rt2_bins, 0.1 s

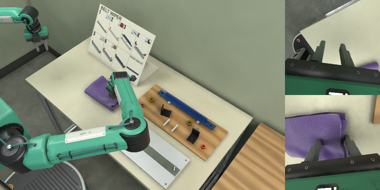R 585 -160 14, -1 27 -96, 1 -96 -27, 58. L 500 296 159, 0 1 -100, 82 -57 0, 36. Base. Camera 60 -847 1131, 45 42 -79, 67 -74 -1

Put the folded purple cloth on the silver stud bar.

0 128 130 128 128 129 128 144 128 128 128 128 128 128 172 128 128 128
